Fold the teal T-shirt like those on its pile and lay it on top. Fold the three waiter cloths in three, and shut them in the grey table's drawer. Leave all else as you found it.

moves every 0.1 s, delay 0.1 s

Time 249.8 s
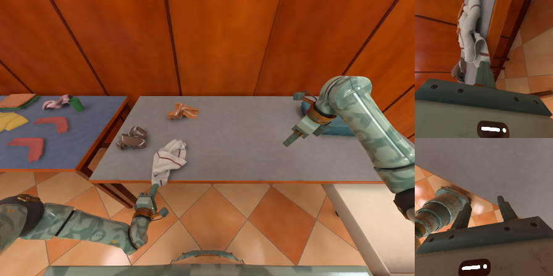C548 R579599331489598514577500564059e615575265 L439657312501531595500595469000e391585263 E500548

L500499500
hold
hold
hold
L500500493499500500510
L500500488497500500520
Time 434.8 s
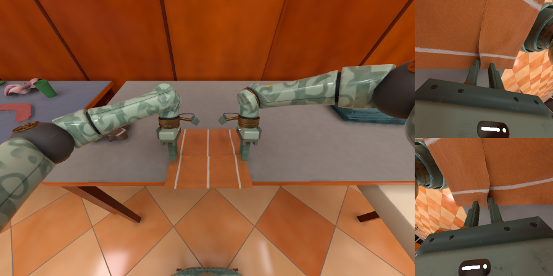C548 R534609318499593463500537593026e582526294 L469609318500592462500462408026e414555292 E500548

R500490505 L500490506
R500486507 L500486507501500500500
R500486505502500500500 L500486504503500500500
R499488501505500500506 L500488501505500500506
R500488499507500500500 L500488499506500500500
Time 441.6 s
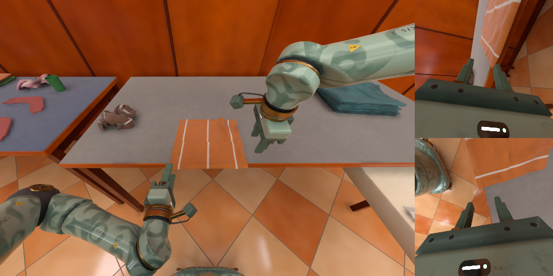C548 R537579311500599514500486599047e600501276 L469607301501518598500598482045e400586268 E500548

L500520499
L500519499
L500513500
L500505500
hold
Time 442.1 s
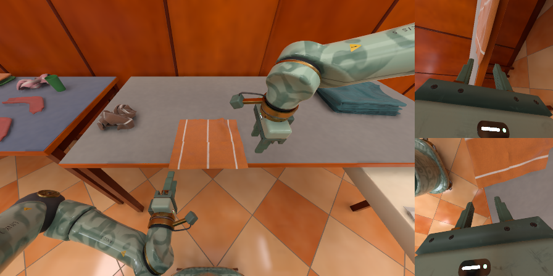C548 R537579311500599514500486599047e600501276 L469615301500517599500599483045e401588267 E500548

hold
hold
R497501499500499501500
R493503497499497503500
R489505495498494505500e500503502
R485507493497492507500e500503502
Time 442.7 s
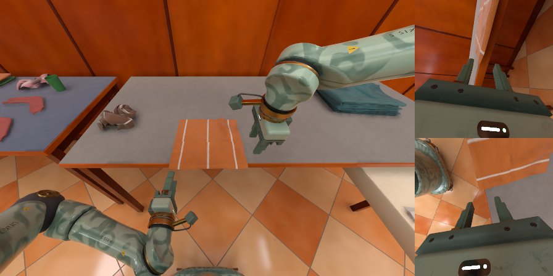C548 R534580310495599513496487599047e600502277 L469615301500517598500598483045e401588267 E500548

R479508490497491510500e500505503
R474510488497489512500e502510505
R469509486497488515500e500511506
R466508484496487517500e501514507
R462506482497486520500e501513506
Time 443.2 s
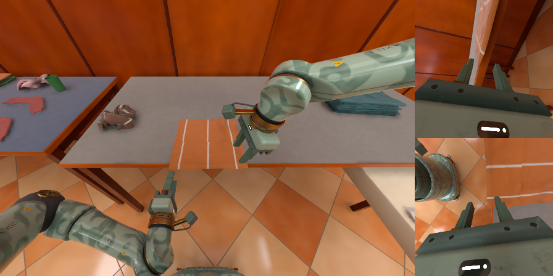C548 R520585304472596503479490597047e600506280 L469615301500517598500598483045e401588267 E500548

R459503481498487523500e503515506
R457499481498488526500e503519507
R456494482499490528500e502520507
R457490484501493529500e502523507
R458485488503496530500e503521506
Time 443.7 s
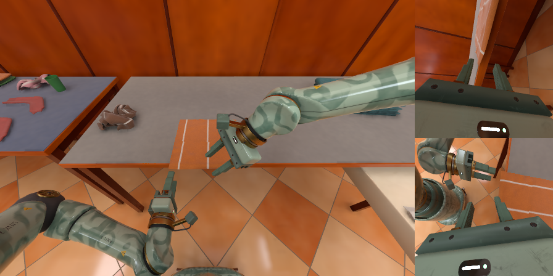C548 R498584294433574493467479592047e600515283 L469615301500517598500598483045e401588267 E500548

R462480492504499531500e501525506
R467478499505504531500e503526505
R473477507506508530500e502527505
R480477513508513527500e502527504
R488480518509517524500e502529503
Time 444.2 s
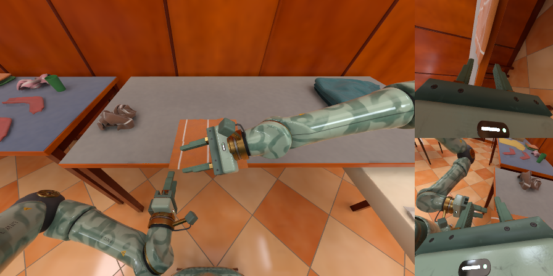C548 R482573295405531505491458590047e600527286 L469614301500517598500598483045e401588267 E500548

R497485526510522520500e502529502
R505490529510524516500e501529501
R514497531510527511500e501528500
R521504530510529506500e501528499
R528511529509530501500
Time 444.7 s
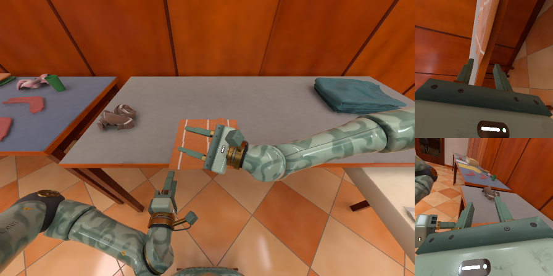C548 R487571312416503554544445571047e601541287 L469615301500517598500598483045e401588267 E500548

R533516525508529495500
R537520520507529490500
R539523515507528487500e499525496
R540524510506526483500e498523496
R540524504504524480500e499522495
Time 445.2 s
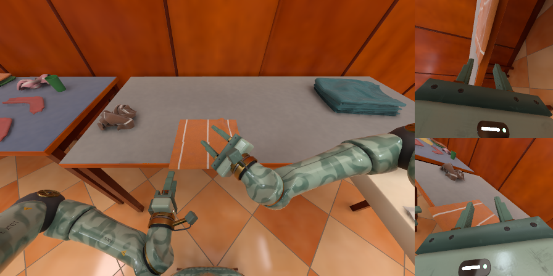C548 R504581320447507585557428541047e601553285 L469615301500517598500598483045e401588267 E500548

R539523500503521479500e499522494
R536521496502518478500e499521494
R533518493502516477500e499519494
R529515491501513477500e499517494
R526512490501511479500e499516494
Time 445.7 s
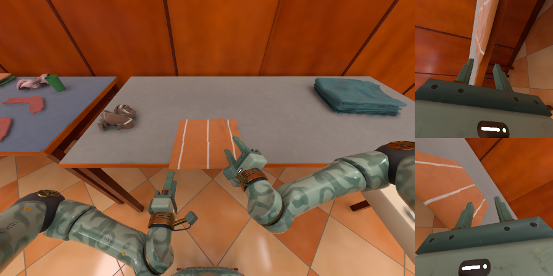C548 R522591318480517597533409523047e601563281 L469615301500517599500599483045e401588267 E500548

R522510490500509480500e499515494
R518508491500507482500e499513495
R515505491500505485500e499510495
R512504492500504487500e500509496
R509503494500503490500e499507496
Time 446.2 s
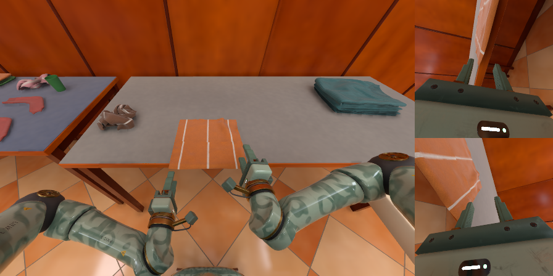C548 R532594313497521598507402521047e601568279 L469615301500517598500598483045e401588267 E500548

R505502496500502493500
R503501498500501496500
hold
hold
hold
R500501494
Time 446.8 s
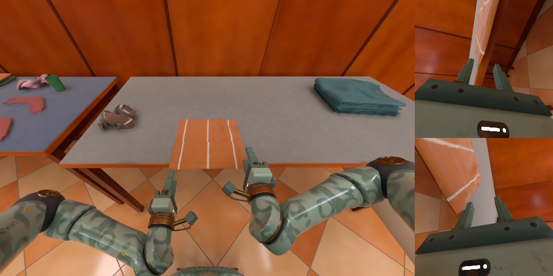C548 R533595312500521598500402521047e601570278 L469615301500517598500598483045e401588267 E500548

R500504489
R501507485501500500500
R501509484
R500511483501500500500
R500512484502500500500
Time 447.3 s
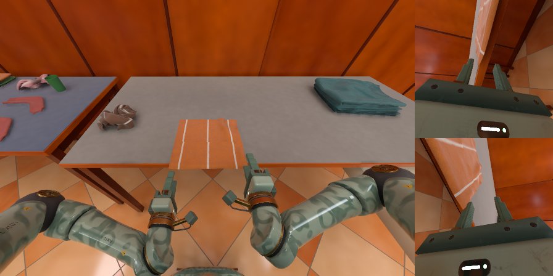C548 R533598306500520598500402520047e601577274 L469615301500517598500598483045e401588267 E500548

R500515487e499518487
R500516491e500516487
R500517495501501499500e500513489
R501517498
R500517499500500500500
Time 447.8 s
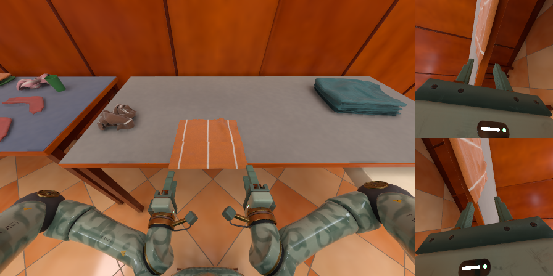C548 R533608301501517598500402517047e600584268 L469615301500517599500599483045e401588267 E500548

R500517500
R500514500
R500511500
R500507499
hold
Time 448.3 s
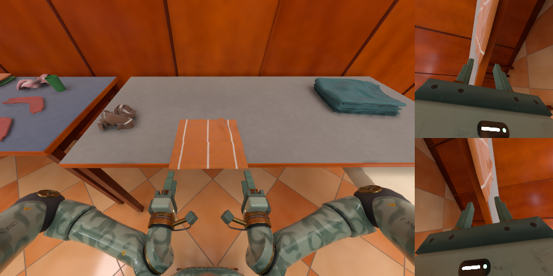C548 R533614301501518598500402518047e600585268 L469615301500517598500598483045e401588267 E500548

hold
hold
R500499511 L500499509
R499498521500500500497 L499498518500500501500
R499498525e498485515 L499498522e500485515
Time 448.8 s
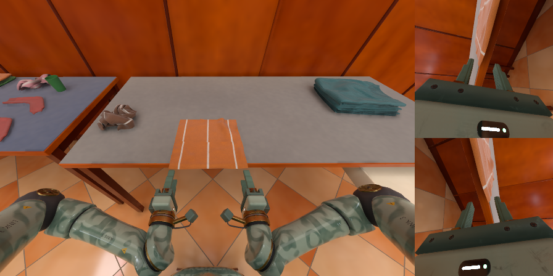C548 R533614306501518598500402518044e599583270 L469614306500517598499598483045e401586268 E500548

R500498521500500500496e498486514 L500498521500500500495
R500498517 L501497518
R500498514500500500492 L500498514499500500492
R500498508 L499498508
R500498502500500500492 L500498502500500500492
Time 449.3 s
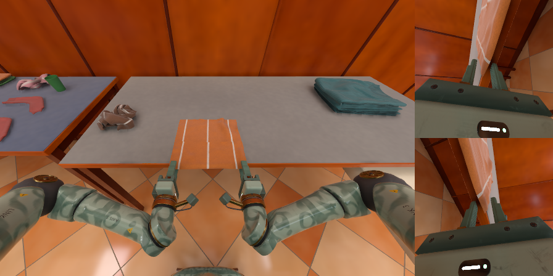C548 R533614313501517598500402517032e599578274 L469614313500518598500598482032e402581273 E500548

R500498498
L500499498
hold
L500499499
R500499499500500500492 L500499499500500500492
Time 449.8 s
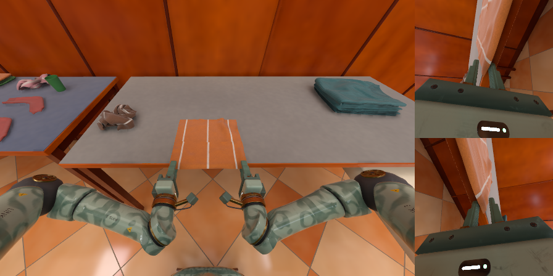C548 R533613313501518598500402518024e599578274 L469613313500518598500598482024e402581273 E500548

hold
R500500499500500500494 L500500499500500500494
hold
R500501499500500500497 L500501499500500500497
R500502499 L500502499
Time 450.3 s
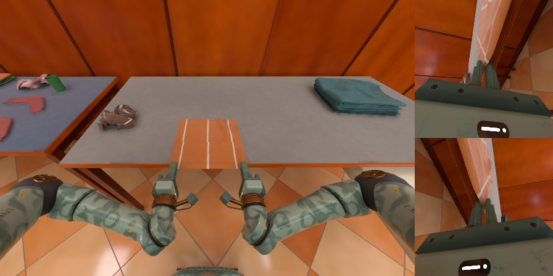C548 R533613313501518598500402518003e599578274 L469613313500518598500598482004e402581273 E500548

R500502499500500500495 L500502499500500500495
R500502499 L500502499
hold
R500501499 L500501499
L500501499
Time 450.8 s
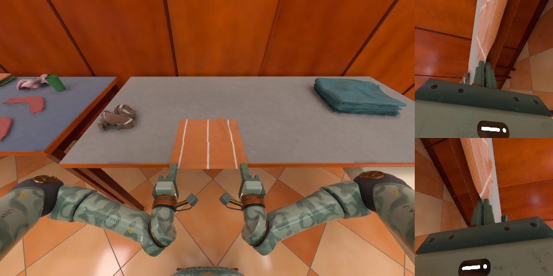C548 R533614313501517598500402517002e599579274 L469614313500517598500598483003e402581273 E500548

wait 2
R500495499499500500500 L500495500499500500500
R500489499498500500500 L500489500498500500500
R500485500497500500500 L499485501497500500500
R500483501497500500500e504489504 L499483502496500500500
R500482502495500500500e505487505 L500482503495500500500
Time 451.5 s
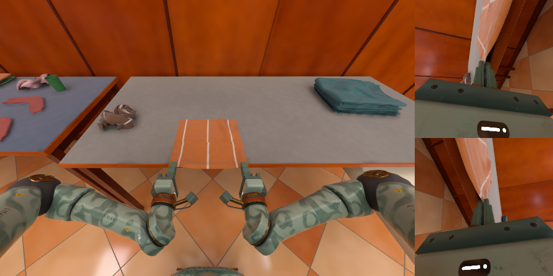C548 R533610313501521598500402521002e600576275 L468610313500521598500598479003e400579274 E500548

R500481503493500500500e506486505 L500481505494500500500
R500481505492500500500e506486505 L500482507492500500500
R500481507492500500500e506484506 L500481509491500500500
R500480509491500500500 L500480510490500500500
R500479511490500500500 L500479511490500500500e497481510
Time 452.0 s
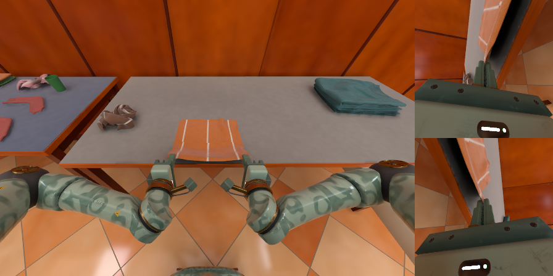C548 R533600316501535594500406535002e603568277 L469600317501535594500594465003e397572277 E500548

R500479512489500500500 L500478512490500500500e498479510
R500478513489500500500 L500478512489500500500e499479509
R500477513489500501500 L500477512489500500500e499478509
R500476511489500501500 L500476511489500500500e500477509
R500475509488500500500 L500475508488500500500e501476509
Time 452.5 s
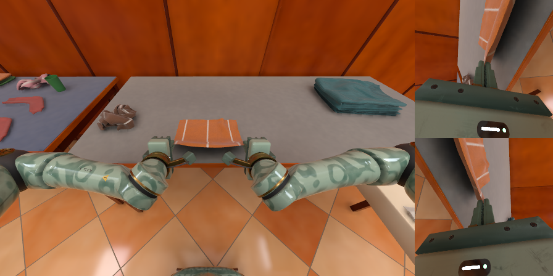C548 R533589322501551586500414551002e605556281 L469589323501551586499586449003e397560282 E500548

R500473506488500500500 L500473505488500500500e501475508
R500472502488500500500 L500473502488500500500e502473508
R500471499489500500500 L500472500489500500500
R500471498489500500500 L500471498489500500500
R500471497489500500500 L500471497489500500500
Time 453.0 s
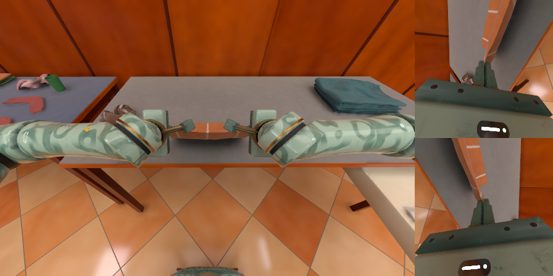C548 R533575324501567574500426567002e605541284 L469575325501567574499574433003e397547285 E500548

R500472497489500500500 L500471496489500500500
R500472496490500500500 L500471496490500500500
R499472495491500500500 L500472496490499500500
R499472494491500500500 L500473495490499501500
R500473494491500500500 L500474494491500501500
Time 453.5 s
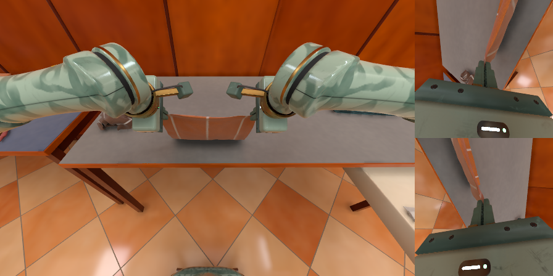C548 R533561323501579561500439579002e604527284 L469561323500580560500560420003e399531287 E500548

R500474494491500500500 L500474493492500500500
R500476493492500500500 L500476493492500499500
R500477492493500500500 L500477493493500500500
R500479492493500500500 L500479493493500500500
R500481493494500500500 L500481493494500500500
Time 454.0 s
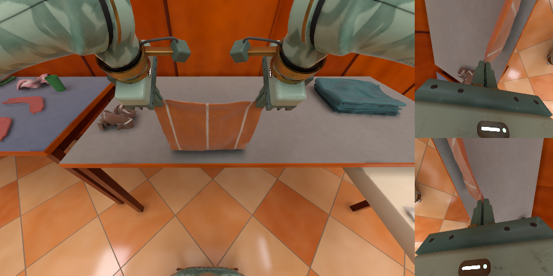C548 R533548319501587549500451587002e603515282 L469548320500587549499549413003e400518285 E500548

R500483494495500500500 L500483493495500500500
R500486494496500500500 L500486494496500500500
R500491496497500500500 L500491496497500500500
hold
hold
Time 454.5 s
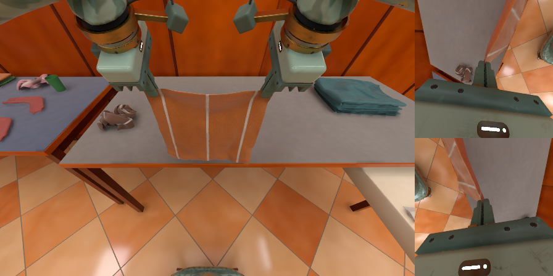C548 R533541317501591542500458591002e602510280 L469541317500591542500542409003e401513284 E500548

hold
hold
R500499499
hold
hold
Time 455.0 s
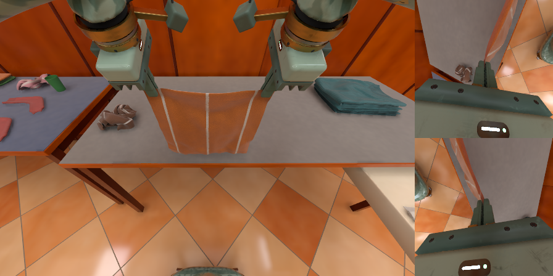C548 R533541317501591542500458591002e602510280 L469541317500591542500542409003e401513284 E500548

B498497500
B494490500
B489482500
B484474500
B480468499
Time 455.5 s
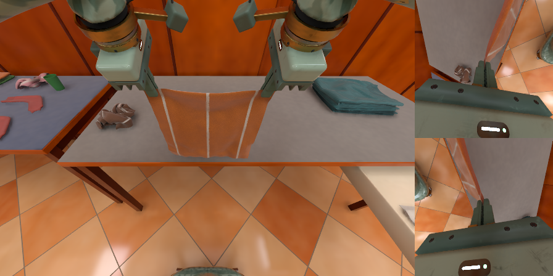C548 R533541317501591542500458591002e603510279 L469541317500591542500542409003e403513283 E500548

B476462499
B474458500
B472454500
B471453500
B470452499
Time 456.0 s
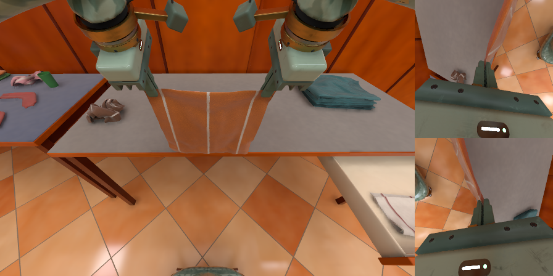C548 R533541317501591542500458591002e604510279 L469541317500591542500542409003e403513282 E500548

B471453499
B473456499
B476460500
B478465500
B482471500
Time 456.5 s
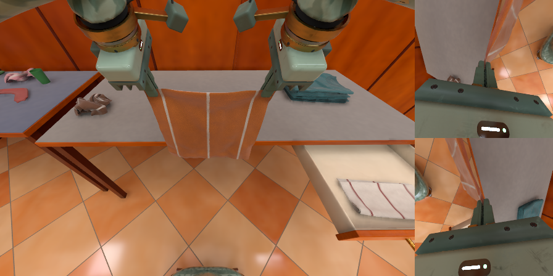C548 R533541317501591542500458591002e603510279 L469541317500591542500542409003e402513283 E500548

B486478500
B491485500
hold
B499496500
B500493500
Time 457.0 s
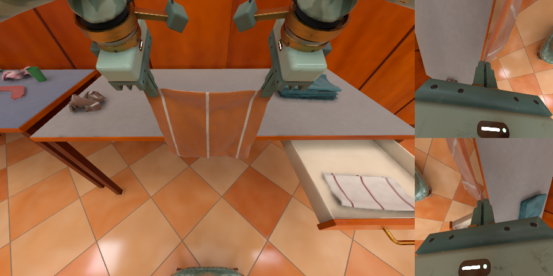C548 R533541317501591542500458591002e602510280 L469541317500591542500542409003e401513284 E500548

B500486500
B500480499
R502500499500500501500 B500474500
B500468500
B499462501
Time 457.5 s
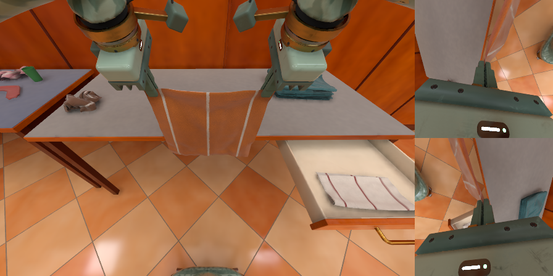C548 R533541317500591542501458591002e604511280 L469541317500591542500542409003e403513284 E500548

B499457500
R501499499 B499453500
B499448500
B499444501
B499440500
